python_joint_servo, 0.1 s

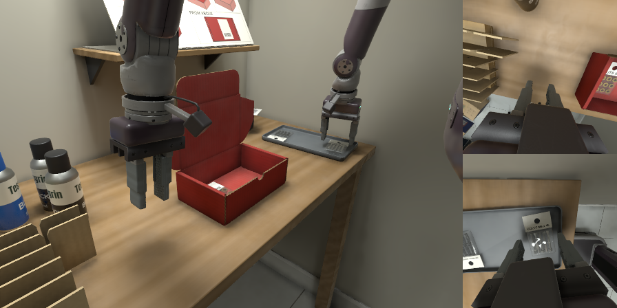R joints 21 42 44 76 -37 15 93, 423 -367 42, 2 -18 -98, -98 -19 1, 70. L joints 5 44 23 89 -15 24 8, 473 246 104, 0 10 -99, -1 -99 -10, 31. Torso joints 753. Base. Camera 129 446 347, 60 -68 -41, -75 -67 2
right.servo_j([0.370, 0.733, 0.773, 1.331, -0.643, 0.269, 1.624])
right.gripper.move(0.070)
left.servo_j([0.085, 0.771, 0.404, 1.547, -0.255, 0.421, 0.143])
left.gripper.move(0.031)
torso.move(0.753)
base.move(0.000, 0.000, 0.000)

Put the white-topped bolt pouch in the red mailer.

right.servo_j([0.378, 0.781, 0.800, 1.266, -0.684, 0.255, 1.658])
left.servo_j([0.084, 0.771, 0.404, 1.546, -0.256, 0.422, 0.145])
